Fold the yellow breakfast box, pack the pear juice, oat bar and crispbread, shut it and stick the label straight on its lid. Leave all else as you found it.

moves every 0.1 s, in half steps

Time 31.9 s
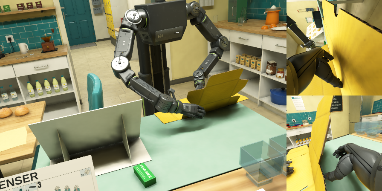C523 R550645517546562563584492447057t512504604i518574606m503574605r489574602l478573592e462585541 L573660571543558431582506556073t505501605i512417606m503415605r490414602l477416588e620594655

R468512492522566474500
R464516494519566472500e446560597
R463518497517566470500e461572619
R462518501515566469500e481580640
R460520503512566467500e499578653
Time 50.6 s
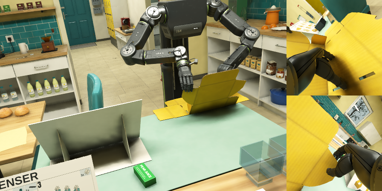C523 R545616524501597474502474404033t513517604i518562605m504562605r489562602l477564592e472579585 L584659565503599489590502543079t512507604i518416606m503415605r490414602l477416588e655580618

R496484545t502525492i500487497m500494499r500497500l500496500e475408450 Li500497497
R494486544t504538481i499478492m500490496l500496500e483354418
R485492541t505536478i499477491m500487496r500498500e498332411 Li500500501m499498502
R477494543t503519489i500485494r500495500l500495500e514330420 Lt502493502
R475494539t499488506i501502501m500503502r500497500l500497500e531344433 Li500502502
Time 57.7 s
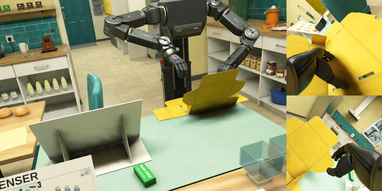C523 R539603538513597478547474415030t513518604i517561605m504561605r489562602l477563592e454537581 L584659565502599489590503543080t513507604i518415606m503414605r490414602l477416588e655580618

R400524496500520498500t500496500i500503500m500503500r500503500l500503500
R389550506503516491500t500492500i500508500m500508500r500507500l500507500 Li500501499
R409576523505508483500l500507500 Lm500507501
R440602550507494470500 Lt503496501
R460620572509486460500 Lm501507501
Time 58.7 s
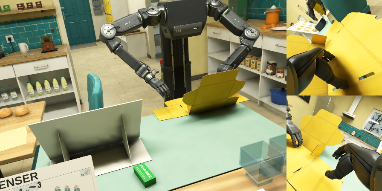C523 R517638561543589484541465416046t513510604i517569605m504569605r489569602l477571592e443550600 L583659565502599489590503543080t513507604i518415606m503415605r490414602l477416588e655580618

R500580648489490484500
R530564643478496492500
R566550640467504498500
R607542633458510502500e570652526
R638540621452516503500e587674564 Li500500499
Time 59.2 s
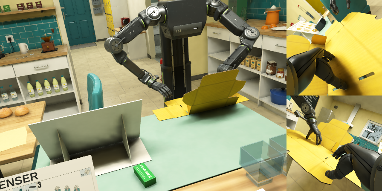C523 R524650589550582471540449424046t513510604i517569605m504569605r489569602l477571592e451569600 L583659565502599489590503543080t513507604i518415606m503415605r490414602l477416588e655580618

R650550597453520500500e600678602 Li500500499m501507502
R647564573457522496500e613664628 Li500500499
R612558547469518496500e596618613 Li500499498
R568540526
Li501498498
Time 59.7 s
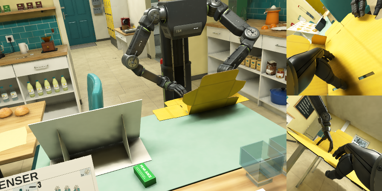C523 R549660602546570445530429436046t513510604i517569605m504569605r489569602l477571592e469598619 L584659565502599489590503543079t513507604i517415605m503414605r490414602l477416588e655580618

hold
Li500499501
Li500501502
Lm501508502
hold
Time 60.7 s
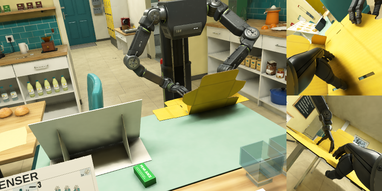C523 R552661597546570445530429436046t513510604i517569605m504569605r489569602l477571592e470599621 L583659565502599489590503543080t513507604i518414605m503415605r490414602l477416588e655580618

R517418470 Li500502500
R518402462
R522404441
R524420420t500507501
R531448401t500508501
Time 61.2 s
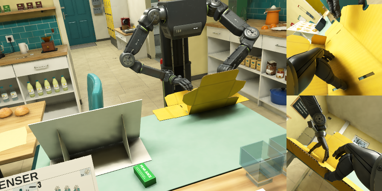C523 R556644588545570445530430436053t513503604i517569605m504569605r489569602l477571592e464593619 L583659565503599489590503543080t512507604i517415605m503415605r490414602l477416588e655580618

R531474391t500511501
R530502395t500512500 Lm502508502
R526522408t500511500e533510459
R522532429t500511500
R515534448
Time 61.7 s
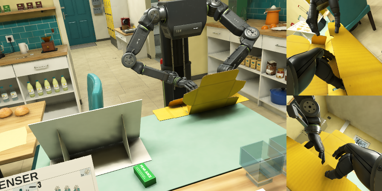C523 R561644570546570445530429436046t513510605i517569605m504569605r489569602l477571592e468594611 L584659565502599489590503543080t513507604i517415605m503414605r490414602l477416588e655580618

R509526470 Li500500501
Rt500506499
Rt500503499
Rt500501500 Li501500500m504507501
Rt499499500 Lm505507501
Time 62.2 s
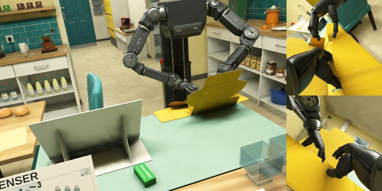C523 R561646568545570445531430435041t513516604i517569605m504569605r489569602l477571592e469595610 L584659565503599488590503544079t512507604i517415606m501416605r490414602l477416588e655580618

Rt499498501 Lt505496501
Rt499497501
Rt499496501 Lm505506501
hold
Rt499495501
Rt499494501 Lm504505501
Rt499493502
Rt499492502
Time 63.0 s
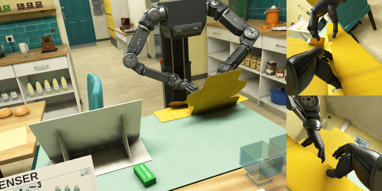C523 R561646567545570445530430435042t513514604i517569605m504569605r489569602l477571592e469595610 L584659565503599488590503544079t512507604i518415605m504416605r490414602l477416588e655580618

Lm503504502
Rt499491500 Lt506496501
Rt499490500 Lm502503502
Rt499489500
hold
Rt499488500 Lm502502502
hold
R503514491t499487500 Lm502502501
hold
Rt500486499 Lm501501501
Lt507497501
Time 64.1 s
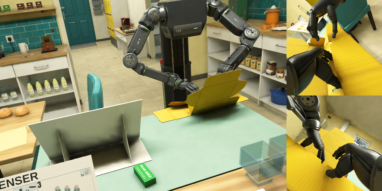C523 R562645567545570445530430436043t513513604i517569605m504569605r489569602l477571592e469594610 L584659565502599488590503543079t512507604i518415605m504416605r490414602l477416588e655580618

Rt499485499
Rt499485500
Rt499484500 Lm501500501
hold
Rt499484500
Rt499483500 Lm501499501
hold
Lt508497501
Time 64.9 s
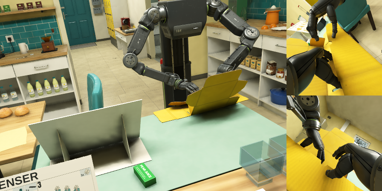C523 R562645567545570445530430436044t513512605i517569605m504569605r489569602l477571592e469594610 L584659565503599488590503543078t512506604i518415605m504416605r490414602l477416588e655580618

Rt499483499
Lm501499501
hold
Rt499482498 Lm501498501
Li500501499
Lt509497500
hold
Rt500484499 Lm501497501
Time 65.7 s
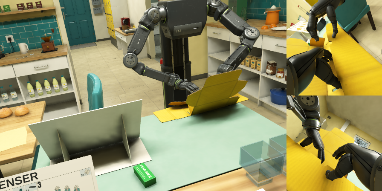C523 R562645567545570445530430436045t513511603i517569605m504569605r489569602l477571592e469594610 L584659565502599488590503543078t512506604i518416604m504415605r490414602l477416588e655580618

Rt500485499 Li500499501
Rt500486499
Rt500487499
Rt500488499
Rt500489499
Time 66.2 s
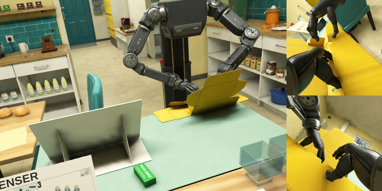C523 R562646567545570445530430436045t513511602i517569605m504569605r489569602l477571592e469595610 L584659565503599488590503543078t513506604i518415605m504415605r490414602l477416588e655580618

hold
hold
Rt500489501
Li500501500
hold
Lm500497501
Li499501500
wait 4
Lt508498501
Li501500500
Lt507497501m501496501
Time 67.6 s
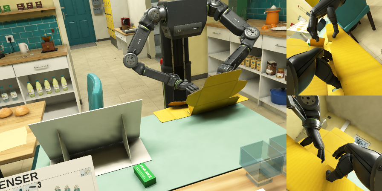C523 R562646567545570445530430436046t513511601i517569605m504569605r489569602l477571592e469595610 L584659565502599488590503543078t512506604i517415605m503415605r490414602l477416588e655580618

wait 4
Rt499489500
Lt506497500
hold
Lm500495500
hold
hold
Li500501501
Lt505498501
hold
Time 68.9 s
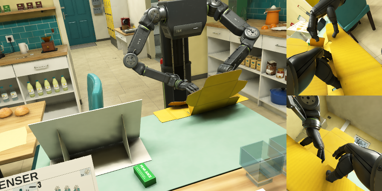C523 R562646567545570445530430436046t513510601i517569605m504569605r489569602l477571592e469595610 L584659565503599489590502543078t512505604i518414605m503414605r490414602l477416588e655580618

Lm501496501
Lt505498500
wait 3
Lt504498501
hold
hold
Lt504497500
Li500500499
Rt500489501 Li500500499
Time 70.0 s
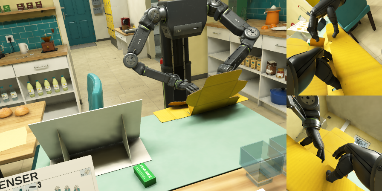C523 R562646567545570445530430436046t513510601i517569605m504569605r489569602l477571592e469595610 L584659565502599488590503543078t512506603i518415606m503415605r490414602l477416588e655580618

Li500500499
Li500499499
Li500499498
Li500498498
Li500497498
hold
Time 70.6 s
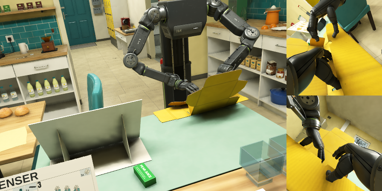C523 R562646567545570445530430436046t513510601i517569605m504569605r489569602l477571592e469595610 L584659566502599488590503543079t512505603i517414604m503414605r490414602l477416588e655580618

Li500500501m501497501
hold
hold
Li500502501
hold
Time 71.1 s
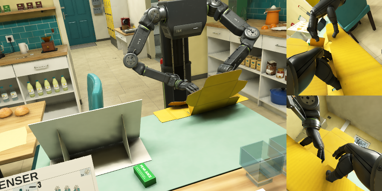C523 R562646567545570445530430436046t513510601i517569605m504569605r489569602l477571592e469595610 L584659565502599488590503543079t512506603i517414605m503414605r490414602l477416588e655580618

hold
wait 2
R497488515
R490470534
R486462555t500490500 Li501502500
R480466569
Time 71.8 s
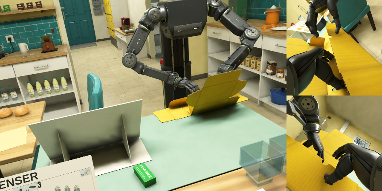C523 R561642571545570445530430436055t513501602i517569605m504569605r489569602l477571592e467594611 L584659565502599488590503543079t513506603i518415605m504415605r490414602l477416588e656580618

R478478581t499499500
R468486583500500500500t499499501i500506500m500506500r500506500l500505499 Li500501500m500497501
R437488568508498501500t500503502l501504500e448460517
R399488549518496501500t500504502
R370490532526496499500t500505502
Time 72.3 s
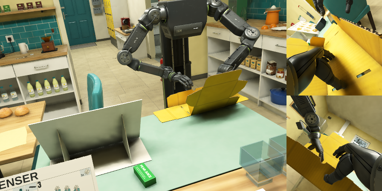C523 R552638585546572447531432434060t512501603i517574605m504574605r489574602l477575592e458588616 L584659565502599488590503543078t512506603i518415605m504414605r490414602l477416588e655580618

R356496524533498502500t500503501l500501500
R352508525540504507500 Lm500497501
R356526524545510512500 Li499500501
R383558517541510513500
R418582509535508512500
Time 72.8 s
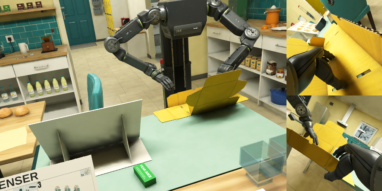C523 R524642591541585467532452418058t512504604i517574605m504575605r489575602l477576591e443566615 L584659565502599488590503543078t512506603i517415606m504415605r490414602l477416588e656580618

R454574502524504510500 Lm500497501
R478546500
hold
Li500499500
hold
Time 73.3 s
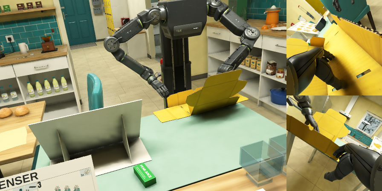C523 R518651591537590475532463413058t512504604i517574605m504575605r489575602l477576591e443567615 L584659565502599488590503543078t512506603i517415606m503415605r490414602l477416588e656580618

hold
R497510470500496500500
R494520444500490500500
R496520421500490500500 Li501499499
R503514416500492500500
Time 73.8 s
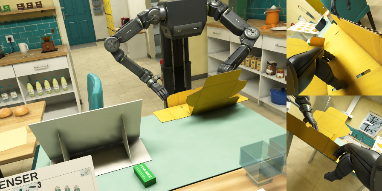C523 R518653583538589477536463415058t512504604i517574605m504575605r489575602l477576591e444567613 L584659565502599488590503543078t512506603i517416606m503415605r490414602l477416588e656580618

R520502417e513508471 Li501499499
R539494424 Li501498499
R558486439m499500500 Li501498498
R574482458 Li501498498
R582478483 Li500496497
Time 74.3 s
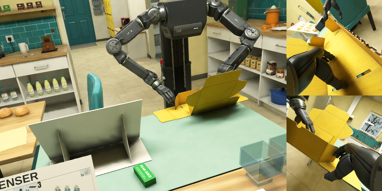C523 R527652571538590477537463415057t512504604i517572605m503574605r489575602l477576591e447570609 L584659565502599488590503543078t512506603i518416606m504415605r490414602l477416588e656580618

R582476501t500503500i501498500m500497500r500497500l500497500 Li500494497
R565482511500502500500t500509500i501492500m500492500r500491500l500492500 Li500494497
R545490512500506500500t500512500i501488500m500488500r500488500l500488500 Li500498499
R530498511500508500500t500512500i501488500m500488500r500488500l500489500 Li500503502m499497501
R522500510500510500500t500511500i500488500m500488500r500488500l500488500
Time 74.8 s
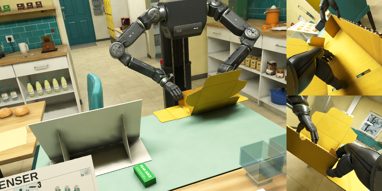C523 R538649572538590476534463414032t513517604i518560606m503561605r489562602l477562592e451576608 L584659565502599488590503543080t512506603i518412604m503415605r490414602l477416588e656580618

R520502511500510500500t500510500i500494500m500489500r500489500l500493500
R518502511500508500500t500498500i500494500m500495500r500495500l500495500 Li500502501
R518504511500506500500t501501500i500497500m501500500r500495500l500495500
R520502511t503517495i500489497m501498499r500496500l500495500
R521502513t504532488i499483494m500494497 Li500502500
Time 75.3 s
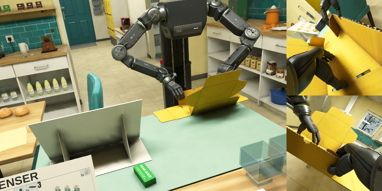C523 R542650575536590474530463412017t512524604i517552605m504554605r489551602l477553592e454580609 L584659565502599488590503543079t512506603i518414605m503415605r490414602l477416588e656580618

R521502513t503523492i500488496m500495498
R520500511i500491496e513512496 Li500502500
R521500513i500490496
R523500516t504514495i500485494m500495499r500499500l500498500 Lm500496501
R521500516500500500500t504511496i500488496m500496499r500497500l500497500
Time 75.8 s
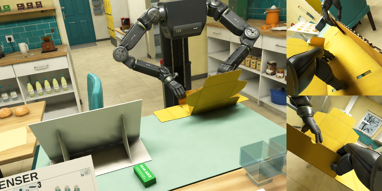C523 R544650577536590474529462412003t510532601i518549604m504548603r489550602l477551592e456582609 L584659565502599488590503543079t511507603i518415605m504416605r490414602l477416588e656580619

R511500502500506500500t502504499i500496499m500499500r500499500l500499500 Lm500495501
R495500483500510500500t501500500i499501500m500503501r500502500l500502500
R478500469500512498500t502499500i499502500m500504501r500504500l500504500
R465500464500512500500t502499500i500502499m500504500r500504500l500504500
R454500468t500498500i500502500m500504500r500504500l500504500 Lt505497501i499500501
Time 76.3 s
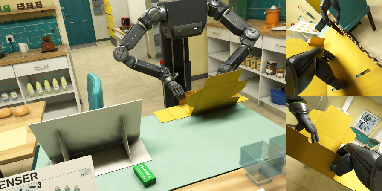C523 R542650573534590472524463410011t512529602i517552604m504551603r489552602l477554592e456582609 L584659565502599488590503543078t512505603i518415605m503414605r490414602l477416588e656580618

R449500475500506500500t499494500i500506500m500507500r500507500l500508500
R444500482498502498500t500485501i500513500m500513501r500510500l500512500
R445500490496498499500t501476502i500518501m500517502r500514500l499518500
R459500495t502477501i500516500m500516501r500517500l500514500
Rt501488501
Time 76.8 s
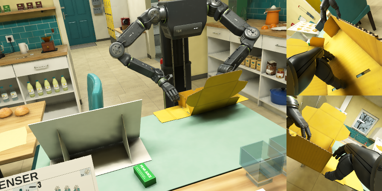C523 R532650571535589470523461411055t512504604i517571605m503571605r489571602l476574592e451576609 L584659565502599488590503543078t512505604i517415606m503414605r490414602l477416588e656580618

Rt501498500m500505500
Ri500502500l500502499
Li501500500m501497500
hold
hold
Rl500502499
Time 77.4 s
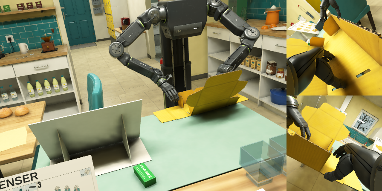C523 R531650570535589470523461411057t513505604i517574605m503574605r489575602l477574592e450576610 L584659565502599489590503543078t512505604i518415605m503414605r490414602l477416588e655580618

R495494495502496502500t500498500i500502500m500503500r500502500l500504499 L500508502m501498501
R480468477507484505500t500494500i500505500m500506500r500505500l500506498 L500480498504494497500
R466442459512470512500l499507498 L499444494504490497500
R477432453514456520500 L497396496506486501500
R501434459513448526500 L501366508509484503500t499493502i500503500m500502500r500502500l500503502
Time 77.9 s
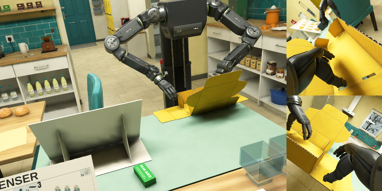C523 R527642565532593481540469414068t513499604i517579605m503580605r489580602l477579590e446566606 L584650564503600491588501548077t516503604i518415606m504412606r490414602l477416588e658578619

R529444468511442528500 L507372527510480508500t497492501i500508500m500508500r500508500l500505502
R548450475509440529500 L510398545509474515500t497494500i500510500m499511500r500511500l500504502
R558462481507436527500 L515430558506464519500t498499499i500503499m499511499r500504500
R558472485505436526500e540466416 L519456570502454524500t499499499i500503499m500504499r500504500l500503501
R553482490500432522500 L522474579499444527500i499500500m500499500
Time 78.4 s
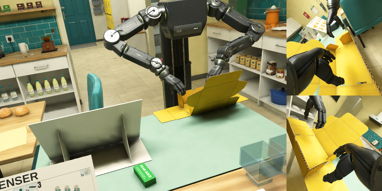C523 R535635561519598496573483434068t513499604i517579605m503580605r489580602l477579590e448557595 L585633572496600496577506563060t512497604i518424605m503424605r490423603l477421590e667575628

R548488493496430521500 L526484587497436527500t500490500i500506500m500501500
R544494496493428519500 L527488591495430527500t500499500i500501500l500501501
R540498499489426518500 L527494595494428525500t500501500m500503500
R538498499487426517500 L528498597492428524500e495532653
R538500499485426517500 L526506599488430523500e483526655
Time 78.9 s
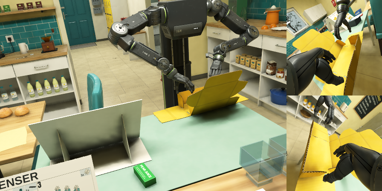C523 R545634560508600497598492482068t513499604i517579605m503580605r489580602l477579590e460547577 L590631591481597486535520592056t512495604i518426605m503425605r490425602l477424591e670584656

R540500499484434515500 L525516603483430519500e470520660
R544502498484444515500 L523528604479430518500e456518660
R555516500490460510500 L520540598478434514500
R564538503493474507500 L516556587478442512500
R555582502 L512586565483454507500
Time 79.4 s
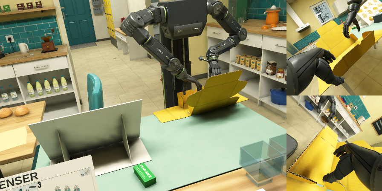C523 R555637560502600491599499514068t513499604i517579605m503580605r489580602l477579590e482536562 L595638608480592465490534594057t512495604i518426605m503426605r490425602l477424591e663587685

R541616503 L506606546487466506500
R521626504 L503588528492480503500
R509612504 L501552514
R501584504
R499558504
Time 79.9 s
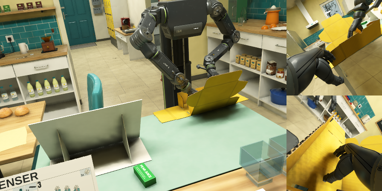C523 R559658560502600491599500516068t513499604i517579605m503580605r489580602l477579590e491554562 L596651612483590459479537590057t512495604i518426605m503426605r490425602l477424591e654591693

R499534504 L499502504
R496520503
hold
Rt501502501i502502501
hold
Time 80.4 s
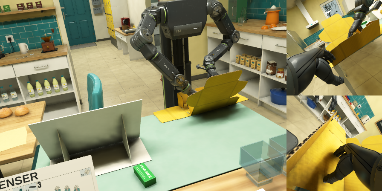C523 R559659560503599490599498515069t512497604i516578605m503580605r489580602l477579590e491557563 L596651612483590459479538590057t512495604i518426605m503426605r490425602l477424591e653591693

Rt502503501
Ri503503500
Ri503504500
L501500496
L501500494
Rt502503500i503504499
Rt502503501i503505499
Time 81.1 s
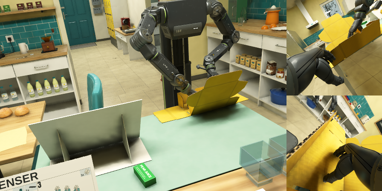C523 R559659560503599490599498515069t512498604i517578606m503580605r489580602l477579590e491557563 L596651612483590459479537590057t512495604i518426605m503426605r490425602l477424591e654591693

hold
Ri503505499
hold
Rt502504500i504505499
L508506486500498500500e504502489
Ri504506499 L523518469e506506479
Ri503506500 L530520450e506510468
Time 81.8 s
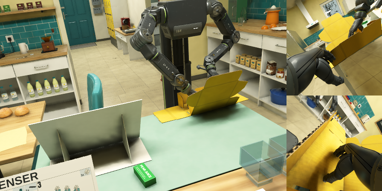C523 R559659560503599490599499515069t513498604i518579605m503580605r489580602l477579590e491557563 L597652610483589459478538590057t512495604i518426605m503426605r490425602l477424591e654592692

Rt502504501 L527514436500498500500e503514463
L515502428e498518458
L507494424
L491488426
L473482432
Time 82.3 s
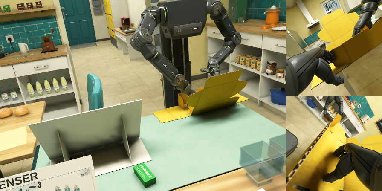C523 R559659560503599490599499515068t513499604i518579606m503580605r489580602l477579590e491556563 L600653597484589458477538590056t512495604i518428605m503426605r490425602l477424591e653595684

L453480441
L439478454t500499500i500501500m500501500
Ri503506499 L441482468500498500500t500494500i500507500m500506500r500506500l500507500
L454488482500494500500t500488500i500512500m500512500r500511500l500512500
L468494490500492500500t500488500i501512500m500512500r500511500l500512500
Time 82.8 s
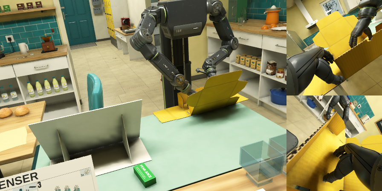C523 R559659560503599490599499515068t513499604i518579606m503580605r489580602l477579590e491556563 L590649588484590458476538590045t512490604i517434605m503431605r490431603l477431592e645602678

L475500494500490500500t500489500i501512500m500512500r500512500l500511500e470516491
Ri503506498 L477502496500492500500t500497500i501510500m500512500r500513500l500510500e472516493
L477502494500492500500t503484496i500507498m500502499r500505500l500503500e472514493
L479502494500494500500t505467488i499514495m500504497l500499500
Rt503506501 L477502496t506461483i499516493m500504497
